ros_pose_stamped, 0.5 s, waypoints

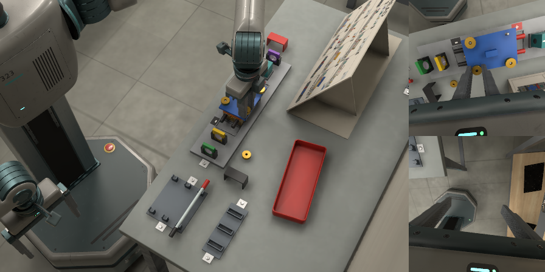R 436 -221 1024, 0 0 -100, 0 -100 0, 128. L 514 377 955, 0 0 -100, -14 99 0, 24. Base. Camera 1054 -260 2198, -39 34 -86, 72 69 -5
right_pose: {position: {x: 0.4364, y: -0.2213, z: 1.0239}, orientation: {x: 1.000, y: -0.001, z: -0.001, w: 0.001}}
right_gripper: {position: 0.1280}
left_pose: {position: {x: 0.5136, y: 0.3769, z: 0.9547}, orientation: {x: 0.069, y: -0.998, z: 0.000, w: 0.001}}
left_gripper: {position: 0.0238}
base: {forward: 0.0000, left: 0.0000, turn_left: 0.000}

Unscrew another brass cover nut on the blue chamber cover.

right_pose: {position: {x: 0.4365, y: -0.2213, z: 1.0243}, orientation: {x: 1.000, y: 0.000, z: -0.001, w: 0.000}}
left_pose: {position: {x: 0.5132, y: 0.3774, z: 0.9556}, orientation: {x: 0.660, y: -0.751, z: 0.001, w: 0.001}}
left_gripper: {position: 0.0125}
base: {forward: -0.0001, left: 0.0001, turn_left: 0.000}
